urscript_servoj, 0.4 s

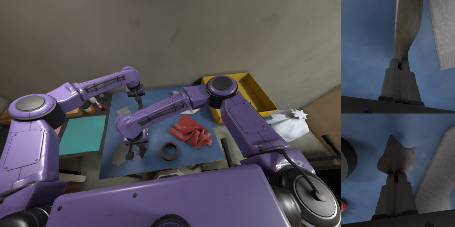R joints 90 -1 78 102 -63 -92 128, 310 113 105, -3 1 -100, -3 100 1, 4. L joints 93 24 72 73 -60 -86 74, 599 122 102, 6 0 -100, -2 100 0, 4. Torso joints 793. Base. Head -8 58. Camera 118 -10 675, 53 -7 -85, -14 -99 0
servoj([1.5766, -0.0119, 1.3571, 1.7787, -1.1056, -1.6095, 2.2422]) # right
rq_move(244) # right
servoj([1.6255, 0.4231, 1.2536, 1.2733, -1.0394, -1.5040, 1.2897]) # left
rq_move(245) # left
set_torso([0.793])
set_base([0.000, 0.000, 0.0000])
set_head([-0.1405, 1.0106])

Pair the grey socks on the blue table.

servoj([1.5440, -0.0807, 1.3790, 1.7164, -1.2007, -1.5131, 2.2048]) # right
rq_move(242) # right
servoj([1.6348, 0.5458, 1.2522, 1.3303, -1.0376, -1.5178, 1.2448]) # left
rq_move(242) # left
set_torso([0.790])
set_base([0.000, 0.000, -0.0001])
